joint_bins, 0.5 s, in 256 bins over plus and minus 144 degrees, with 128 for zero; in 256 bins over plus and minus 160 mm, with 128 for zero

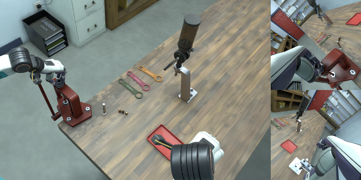R joints 128 49 -78 92 -92 99 -137, 519 -233 437, 0 0 -100, 100 0 0, 93, tips 15 -10 122, 21 103 119, 4 105 123, -13 105 119, -28 101 98. L joints 127 83 -110 108 86 -66 19, 499 399 201, -1 0 -100, -99 13 1, 17, tips 15 -32 121, 23 -63 123, 4 -65 123, -12 -59 119, -28 -62 108. Torso joints 382. Camera 205 -257 1085, 46 36 -81, 68 -73 6

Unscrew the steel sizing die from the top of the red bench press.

128 128 128 128 128 128 128 255 128 128 128 128 128 128 128 128 128 128 128 128 128 128 128 129 117 124 131 113 104 187 9 126 140 135 128 121 131 128 125 129 128 128 128 128 128 128 128
